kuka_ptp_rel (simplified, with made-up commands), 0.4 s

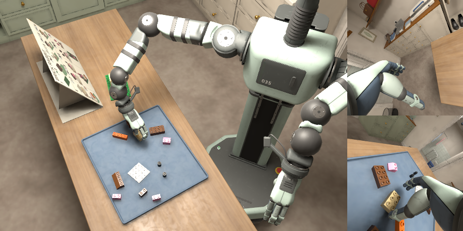R joints 55 91 96 88 43 -34 -150, 338 -461 58, -1 0 -100, 46 89 -1, 68, tips 12 -1 104, 20 79 105, 5 79 105, -8 34 56. L joints 152 4 31 94 32 -22 -2, 572 92 390, 0 0 -100, -100 0 0, 81, tips 13 10 103, 18 -89 104, 3 -89 105, -11 -90 102. Torso joints 793. Base. Camera 996 -12 1280, -53 -23 -82, -41 91 0

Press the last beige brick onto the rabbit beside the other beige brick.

R: PTP_REL {A1 -0.02, A2 -0.28, A3 -0.20, A4 -0.33, A5 -0.17, A6 -0.02, A7 -0.06}
L: PTP_REL {A1 -0.07, A2 -0.03, A3 -0.03, A4 -0.10, A5 -0.02, A6 -0.03, A7 -0.03}
